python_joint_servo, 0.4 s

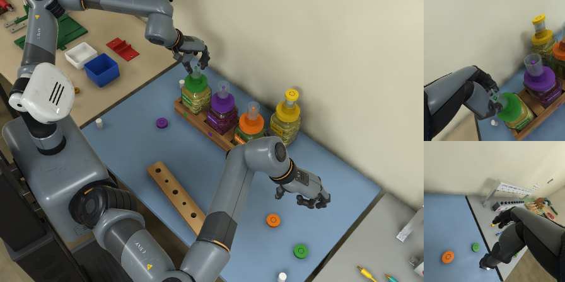R joints 131 113 -121 129 71 -85 82, 495 -420 252, -1 -1 -100, 71 -70 0, 85, tips 17 -4 124, 28 97 125, 6 98 124, -13 40 66. L joints 112 79 -96 107 -94 62 -124, 562 140 229, 3 -3 -100, -100 -1 -3, 26, tips 16 -24 123, 25 -67 124, 6 -67 123, -14 -43 57. Torso joints 550. Base. Camera -2 -706 1207, 36 47 -81, 81 -59 1
right.servo_j([2.285, 1.966, -2.107, 2.248, 1.242, -1.485, 1.426])
right.gripper.move(0.085)
right.move_thumb(0.017, -0.004, 0.124)
right.move_index(0.028, 0.097, 0.125)
right.move_middle(0.006, 0.098, 0.124)
right.move_ring(-0.013, 0.040, 0.066)
left.servo_j([1.961, 1.373, -1.672, 1.860, -1.642, 1.080, -2.168])
left.gripper.move(0.026)
left.move_thumb(0.016, -0.024, 0.123)
left.move_index(0.025, -0.067, 0.124)
left.move_middle(0.006, -0.067, 0.123)
left.move_ring(-0.014, -0.043, 0.057)
torso.move(0.550)
base.move(0.000, 0.000, 0.000)

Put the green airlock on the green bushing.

right.servo_j([2.287, 1.961, -2.106, 2.241, 1.247, -1.486, 1.424])
left.servo_j([1.957, 1.367, -1.670, 1.851, -1.624, 1.096, -2.184])
left.gripper.move(0.011)
left.move_thumb(0.022, -0.067, 0.103)
left.move_index(0.023, -0.044, 0.116)
left.move_middle(0.006, -0.045, 0.114)
left.move_ring(-0.013, -0.042, 0.057)
torso.move(0.548)
